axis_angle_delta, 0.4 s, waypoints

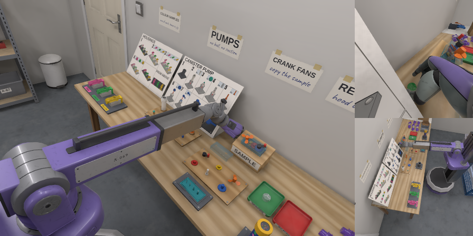R 824 -313 41, 57 -2 -82, -4 -100 0, 22, tips 15 19 122, 16 76 123, 6 37 86, -8 31 78, -18 32 70. Base. Camera -45 -410 745, 69 35 -63, 52 -85 10

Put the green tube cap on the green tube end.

position: -0.1 -0.1 -2.5; rotation: -0.71 0.66 -0.26 0.2; thumb: 0.0 0.0 0.0; index: 0.0 0.0 0.0; middle: 0.0 0.0 0.1; ring: 0.0 0.0 -0.1; little: 0.0 0.1 0.0
base: 0.0 0.0 0.0
